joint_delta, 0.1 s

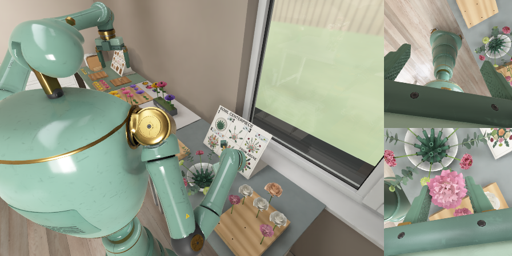R joints -41 15 48 130 85 -94 -23, 204 -449 1121, 51 11 -85, 44 -89 15, 53. L joints 123 11 -104 64 163 -121 93, 486 69 1493, 0 0 -100, 0 -100 0, 110. Torso joints 605. Base. Camera -399 -400 1816, 79 10 -61, 11 -99 -3

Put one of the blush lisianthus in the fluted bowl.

R539459431470449535423491 L500500500499501499500500 B500500500
